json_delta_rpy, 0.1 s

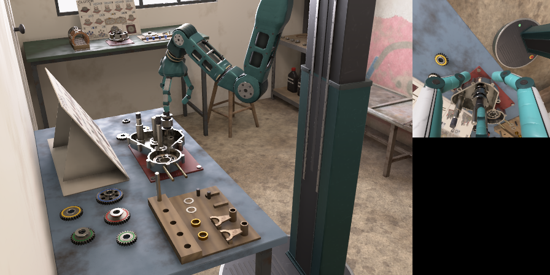R 342 -254 935, 2 4 -100, -44 90 3, 78, tips 0 -32 152, 28 16 152, -67 39 153. Base. Camera 630 1112 1451, -25 -87 -43, -96 29 -3

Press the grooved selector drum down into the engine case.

{"arm": {"position": {"x": -0.4, "y": -0.5, "z": 0.0}, "grip": 0.20}, "base": {"forward": 0.6, "left": 0.0, "turn_left": -2.3}}
